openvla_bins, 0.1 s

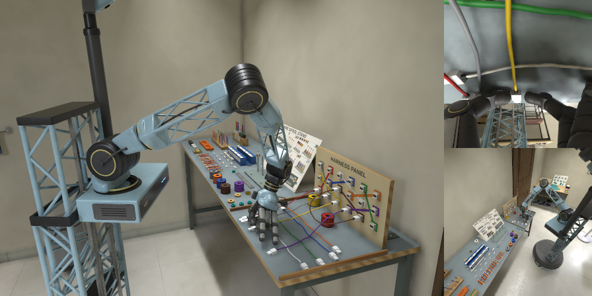R 134 333 1343, -35 93 10, 30 22 -93, 23, tips 0 -25 156, 30 126 156, 0 22 160, -30 126 155. Base. Camera 719, -4 -96 -29

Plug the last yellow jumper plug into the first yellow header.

128 128 128 128 128 128 43 128 129 127 128 128 128 128 128 128 128 128 128 128 128 128
